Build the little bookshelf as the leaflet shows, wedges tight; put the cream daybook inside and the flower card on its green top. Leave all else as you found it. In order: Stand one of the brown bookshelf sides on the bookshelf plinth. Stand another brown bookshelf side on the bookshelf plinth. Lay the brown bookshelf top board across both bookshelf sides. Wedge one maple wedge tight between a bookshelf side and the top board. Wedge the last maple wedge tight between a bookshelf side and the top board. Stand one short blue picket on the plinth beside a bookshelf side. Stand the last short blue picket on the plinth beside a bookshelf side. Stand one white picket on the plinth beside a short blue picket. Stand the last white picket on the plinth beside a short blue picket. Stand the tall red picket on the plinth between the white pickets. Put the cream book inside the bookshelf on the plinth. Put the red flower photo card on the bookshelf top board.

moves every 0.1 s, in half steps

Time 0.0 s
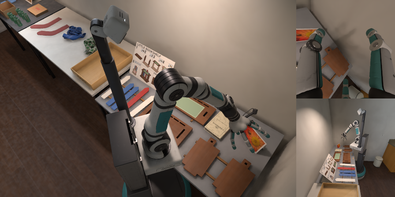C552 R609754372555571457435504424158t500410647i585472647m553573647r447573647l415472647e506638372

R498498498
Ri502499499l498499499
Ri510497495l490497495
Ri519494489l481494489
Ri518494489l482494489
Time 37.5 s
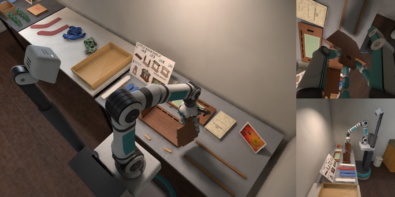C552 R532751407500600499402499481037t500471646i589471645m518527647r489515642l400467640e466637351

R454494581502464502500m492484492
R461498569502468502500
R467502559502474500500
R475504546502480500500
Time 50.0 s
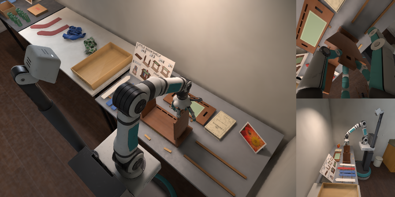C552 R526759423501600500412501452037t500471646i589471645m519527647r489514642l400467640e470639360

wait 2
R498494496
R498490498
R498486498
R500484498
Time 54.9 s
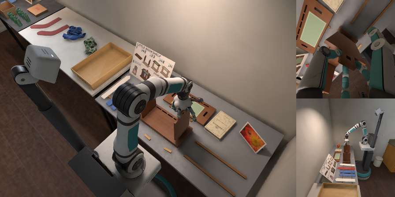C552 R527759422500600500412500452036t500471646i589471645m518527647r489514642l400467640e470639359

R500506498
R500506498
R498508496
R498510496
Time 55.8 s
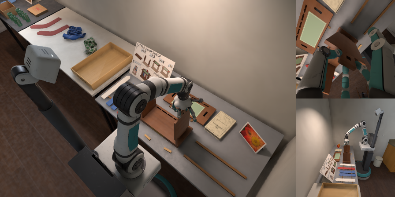C552 R527759422500600500412500452036t500471646i589471645m518527647r489514642l400467640e471639360

hold
R498494496
R496490496
R498486498
R500484498
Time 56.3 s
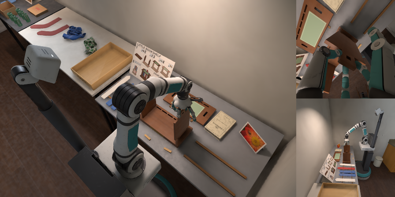C552 R527758422500600500412500452036t500471646i589471645m518527647r489514642l400467640e470639359

hold
hold
hold
R498496498500498500500
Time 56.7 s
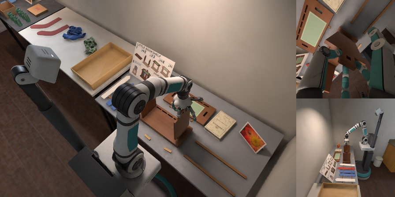C552 R527757423500600500412500452036t500471646i589471645m518527647r489514642l400467640e470639359

R496496500
R496498500
R496498500
hold
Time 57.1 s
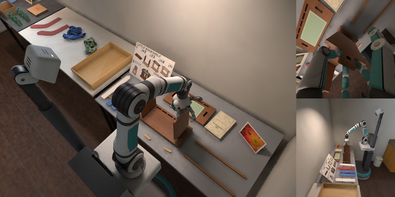C552 R526757423500600500412500452036t500471646i589471645m518527647r489514642l400467640e470639359

R496496500
R496498500
R498500498
R498502498
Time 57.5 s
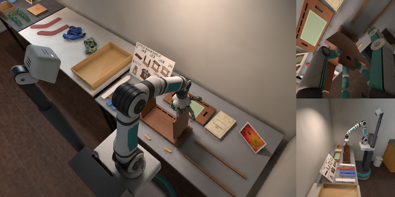C552 R526758424500600500413500452036t500471646i589471645m518527647r489514642l400467640e470639359

R500504498
R500506496
R500508496
R498506496
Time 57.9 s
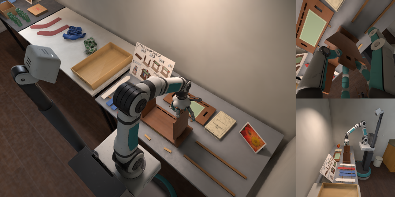C552 R526760424500600500412500452036t500471646i589471645m518527647r489514642l400467640e471639360

R498506496
R500504496
R504504496
R506502494
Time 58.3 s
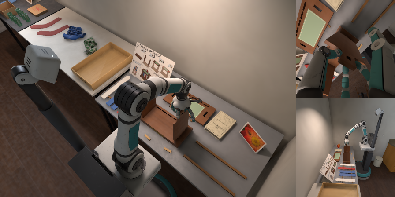C552 R526762423500600500413500452036t500471646i589471645m518527647r489514642l400467640e471639361

R504502492
R504504490
R504504492m494481492
R504504494
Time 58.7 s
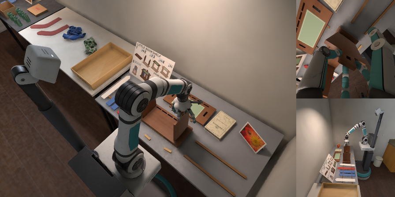C552 R527763422500600500413500452036t500471646i589471645m518527647r489514642l400467640e472639361

R502506496
R500506496
R500506496
hold
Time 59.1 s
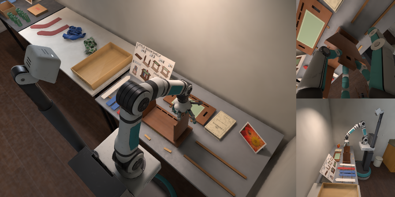C552 R527765422500600500412500452036t500471646i589471645m518527647r489514642l400467640e473640362

hold
R500496498
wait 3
R500500496t500511495m493485493
Rt500505498m498493498
Rt500499500m501500500
Rr499501500
Rt500499500m501500500
Rm501500500r499502500
Rt500498500i502499499m501502500r498503501l499500499
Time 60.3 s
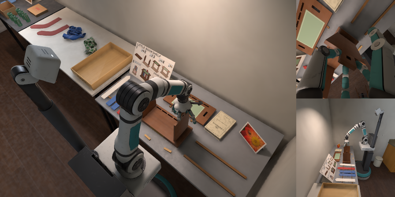C552 R527765422500600500413500452041t500469647i589471645m519528647r488516642l400467640e473640362

R500498498t500494500i507498497m504505500r494508502l496499497
Rt500490500i513496493m506507500r490513504l492498494
Rt500492500i513496492m504505500r490513504l492498494
Rt500496500i513496491m502502500r493510503l495498496
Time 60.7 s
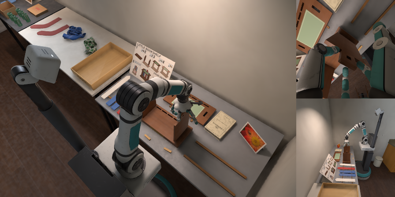C552 R527765422500600500413500452062t500460647i601467638m524534647r479528646l394466636e473640362

Ri511496491m500499500r496506501l496498496
Ri508497493l495498495
R500496496i506498495r499502500l494498494
R500492496
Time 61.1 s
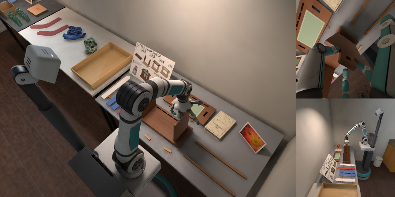C552 R527765422500600500413500452065t500459647i611464630m524533647r476532646l390464631e473640362

R498480496l497499497
R500468498502500498500
R500458498504500496500
R498452496506500494500
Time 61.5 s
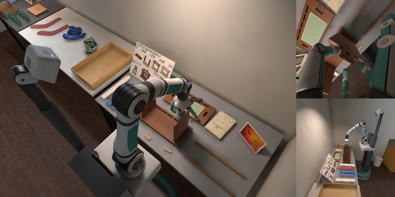C552 R527757422502600502413503452065t500459647i612464629m524533647r476532646l388463629e470638359

R498450496508500494500
R500454496508500494500
R500466496506500494500
R500476496506500494500
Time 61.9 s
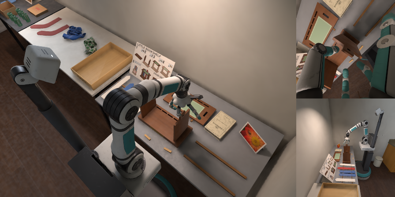C552 R527749422507599507413510452065t500459647i612464629m524533647r476532646l388463629e464637352

R500488498
hold
hold
R500498498
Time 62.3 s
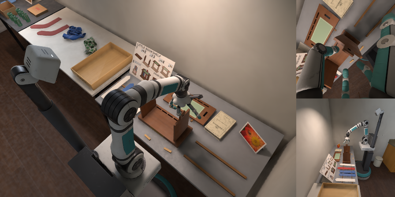C552 R527748422508599508413511452065t500459647i612464629m524533647r476532646l388463629e463636350

hold
B501502500
B507510500
B516523500
B524535500
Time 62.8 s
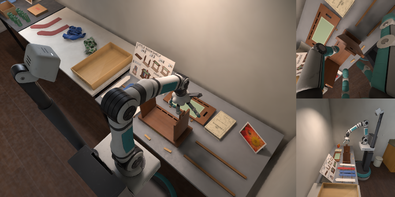C552 R526747426508599509413511452065t500459647i612464629m524533647r476532646l388463629e461636356

B529542500
B530543500
B527539500
B521530500
